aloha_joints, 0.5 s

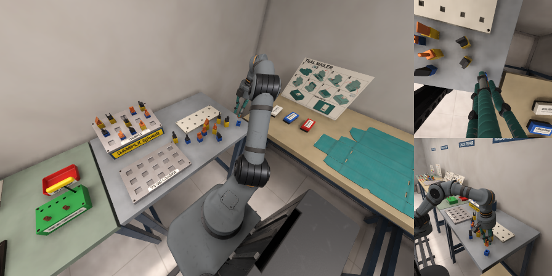R joints 81 -32 38 63 -19 92 -135, 405 -473 103, 13 6 -99, 82 -57 8, 26. Torso joints 702. Base. Camera 0 118 653, 51 -42 -75, -64 -77 0
[1.422, -0.551, 0.656, 1.107, -0.330, 1.602, -2.350, 0.20, 0.702, 0.000, 0.000, 0.000]

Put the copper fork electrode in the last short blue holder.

[1.455, -0.582, 0.669, 1.174, -0.288, 1.490, -2.329, 0.13, 0.702, 0.000, 0.000, 0.000]
